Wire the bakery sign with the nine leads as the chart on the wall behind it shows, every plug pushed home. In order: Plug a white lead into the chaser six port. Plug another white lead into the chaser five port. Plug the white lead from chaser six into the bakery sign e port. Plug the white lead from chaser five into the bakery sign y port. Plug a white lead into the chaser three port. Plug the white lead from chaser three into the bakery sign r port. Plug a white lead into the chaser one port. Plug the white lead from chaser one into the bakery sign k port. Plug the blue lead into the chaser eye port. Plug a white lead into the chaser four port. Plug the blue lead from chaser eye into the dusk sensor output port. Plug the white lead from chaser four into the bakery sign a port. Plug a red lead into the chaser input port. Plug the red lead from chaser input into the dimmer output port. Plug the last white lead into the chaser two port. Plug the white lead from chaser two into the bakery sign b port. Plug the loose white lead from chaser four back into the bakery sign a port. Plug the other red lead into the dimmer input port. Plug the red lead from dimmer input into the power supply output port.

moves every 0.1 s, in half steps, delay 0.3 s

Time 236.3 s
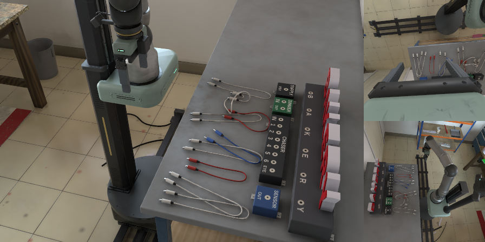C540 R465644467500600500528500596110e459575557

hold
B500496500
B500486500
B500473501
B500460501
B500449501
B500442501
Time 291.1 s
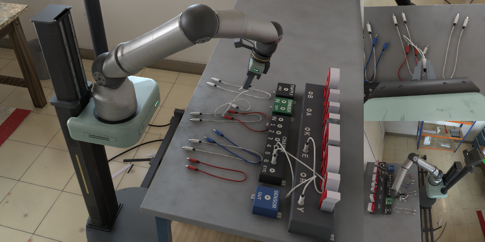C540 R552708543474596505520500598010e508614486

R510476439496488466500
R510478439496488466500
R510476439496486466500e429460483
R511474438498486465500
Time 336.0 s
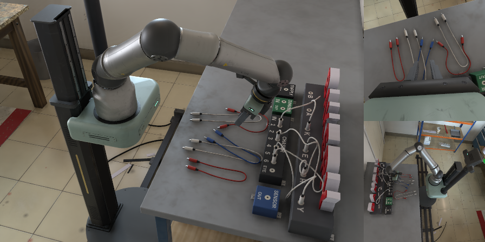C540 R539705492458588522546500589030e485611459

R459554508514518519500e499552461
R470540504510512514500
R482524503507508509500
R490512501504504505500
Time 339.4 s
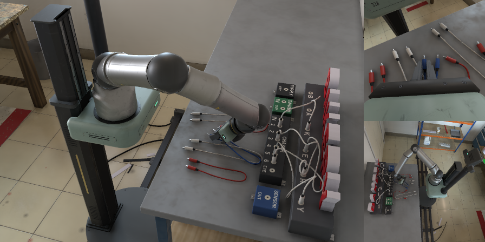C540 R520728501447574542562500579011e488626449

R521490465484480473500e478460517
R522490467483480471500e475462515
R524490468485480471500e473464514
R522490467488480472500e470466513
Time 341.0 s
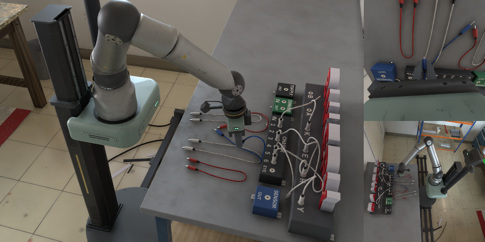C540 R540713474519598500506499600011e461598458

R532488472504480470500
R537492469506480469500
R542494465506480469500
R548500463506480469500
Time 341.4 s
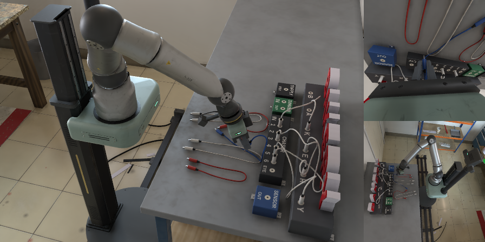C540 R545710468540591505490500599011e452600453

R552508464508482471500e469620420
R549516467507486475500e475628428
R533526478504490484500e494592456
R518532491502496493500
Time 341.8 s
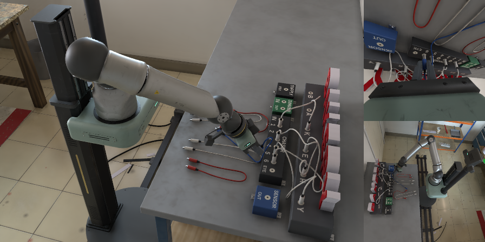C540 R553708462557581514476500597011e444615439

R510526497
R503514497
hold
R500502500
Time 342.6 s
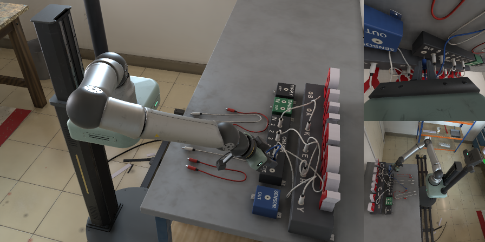C540 R563716455566571524467499594011e443636428

R501514502
R500514500
R499516498
R500516500
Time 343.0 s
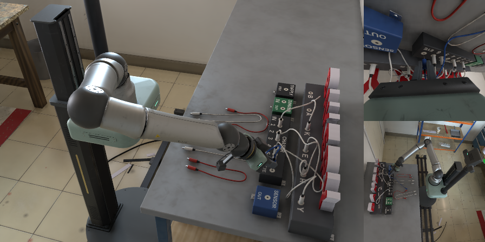C540 R563717456566571524466500594011e443636428

R500518500501500502500
R500518500
R500518500
R500518500
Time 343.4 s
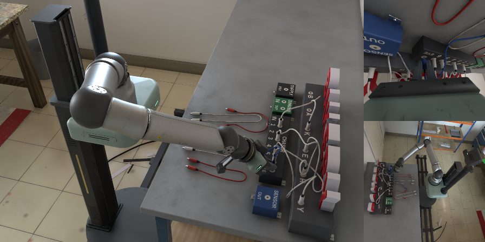C540 R563720456566571524466500594011e445636428

R500514500
hold
R500506500
R500498500
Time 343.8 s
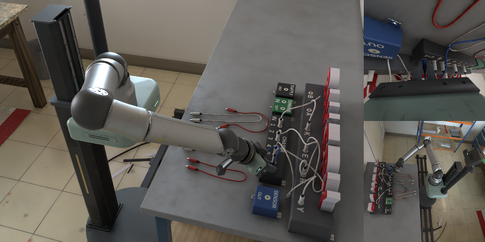C540 R563721456567571524466500594011e445637428

hold
hold
R500498500500500500514
R500498500500500500512
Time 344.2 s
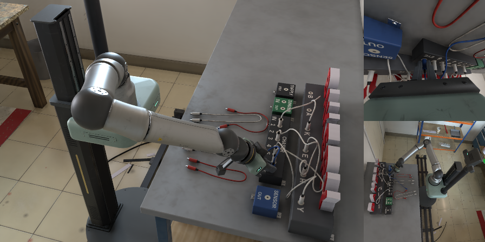C540 R563721456566571524466500594011e445637428

R500498500
hold
R498496501
R491482496
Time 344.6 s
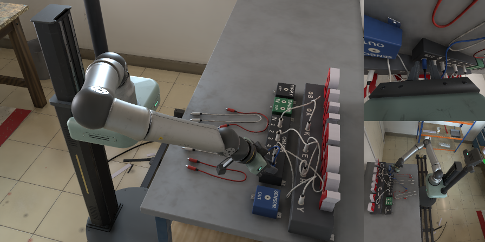C540 R563721456566571524466500594023e445637428

R479466493499500502500
R461450486496504509500
R445442483494508516507e453444524
R443454491493510525500e473430535
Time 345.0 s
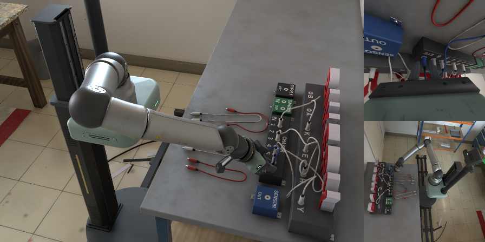C540 R561718455566572524467500594023e444636428

R452474506492510531500
R462492521493512533500
R467504530493512533500
R471508531493512533500
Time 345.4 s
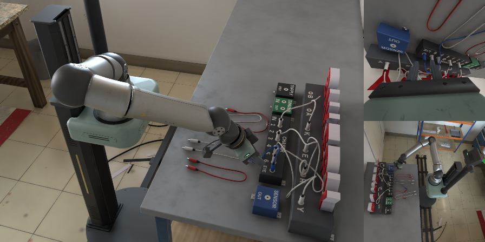C540 R550708453556582516472500596030e436624433

R471506531493512533500
R470506534493512535500
R470506534495512535500e548478528
R470506534495512535500e546486522
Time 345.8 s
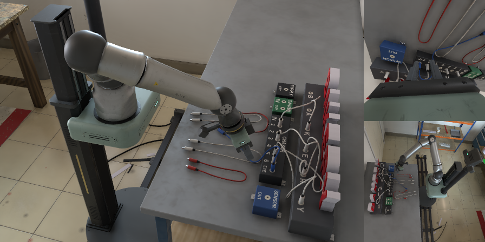C540 R543708459535594507482499598030e444609444

R468504534497512534500
R470504534497512534500
R470504534497512534500
R471502535499512534500
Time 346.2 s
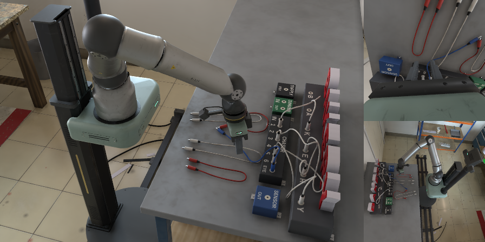C540 R536709466510600501491500600030e454603451

R469500536499512534500
R469502536502514535500
R469506538502512535500e546524499
R469512538504512534500
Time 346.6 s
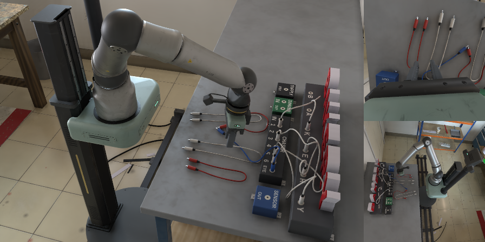C540 R529710474484599500501500600030e464602455

R466516541504512534500
R467524543504512534500
R466530547505512532500
R466534547507512531500
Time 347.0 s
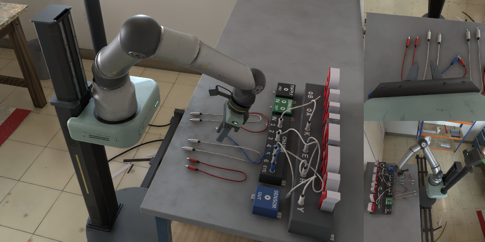C540 R522712482459591505511500599030e474607456

R467536545506512529500e547554489
R475530536505510524500
R482520526503506516500
R489510513503502510500
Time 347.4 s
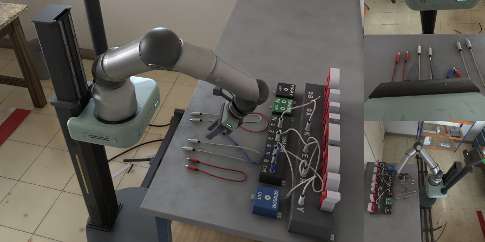C540 R515718493439578512520500598030e485615455

R495506506
hold
R501500502500502500500
hold
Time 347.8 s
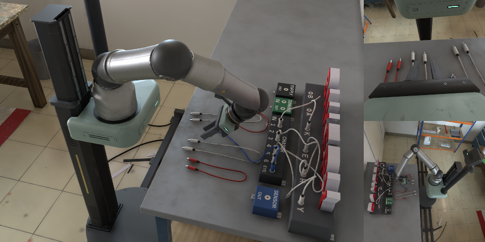C540 R511722497431571517524500597030e491622454

hold
R487510504500500500491
R475520507
R467528509
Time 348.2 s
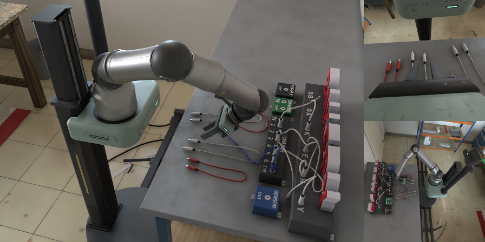C540 R511722498431571517524500597030e491623454

R467534509
R477532507e501518489
R487526504
R494516502
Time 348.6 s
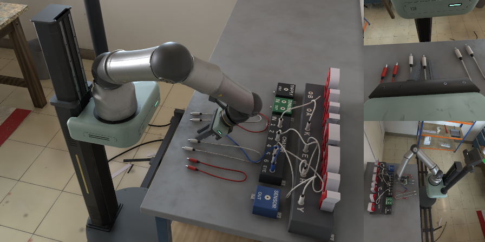C540 R506727499431571517524500597021e491623453

R498508501
hold
hold
R500500500500500500479
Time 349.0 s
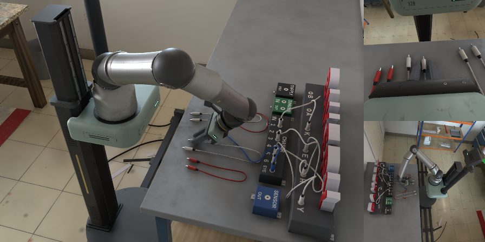C540 R503732500431571517524500597021e492627452

hold
hold
hold
hold
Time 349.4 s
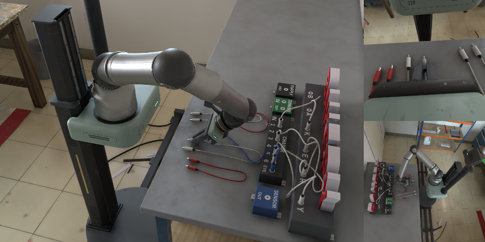C540 R503732500431571517524500597011e492627452

hold
hold
R506482498498502494500
R513464496497504488500
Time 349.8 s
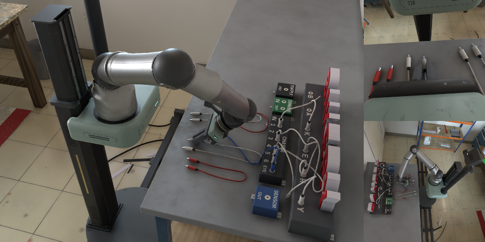C540 R503732500431570517524500597010e492627452

R522454496494508479500
R534454494492510473500
R539468491492510471500e458450512
R545482489491510469500e465462510
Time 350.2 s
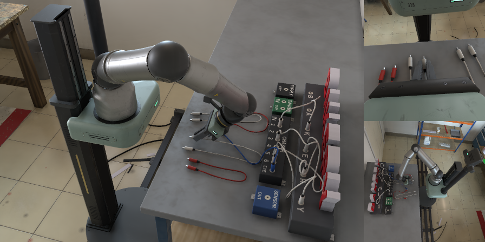C540 R505727500436575518527500596010e489622453

R547488489489512468500e471462515
R547490489489512468500e474462520
R547490489489512468500e476464524
R547488489487512468500e478464525
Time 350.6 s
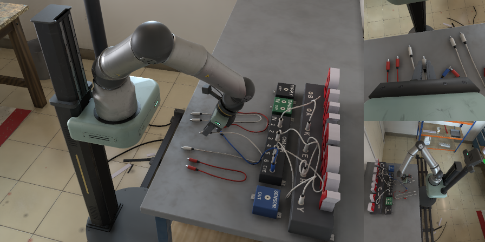C540 R514721498457589516534500594010e480611456

R545488489485510471500
R546488487485510471500
R546488487485512469500
R546486487485512469500
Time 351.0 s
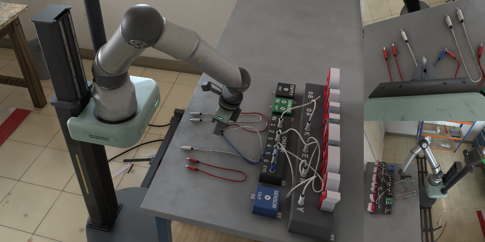C540 R524719495480598510543500591010e475602461

R548484486483510471500
R546486485483510471500
R544484485482512472500e501472556
R544484485482512472500e505476559
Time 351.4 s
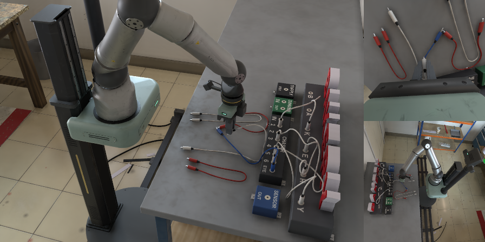C540 R535716492503600499550499587010e472595469

R546484487482510472500e512478563
R546482487480510473500e516482562
R547484484480512473500e523492552
R553490483480512473500
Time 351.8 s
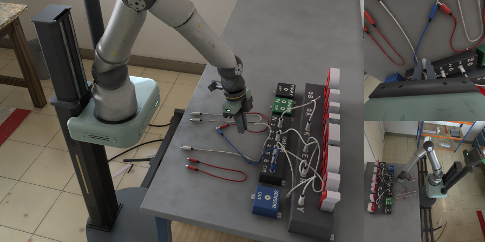C540 R545713489523596485557499582010e473589481

R560494483478512473500
R564500484478510473500
R564510484479510477500
R560518483482510480500
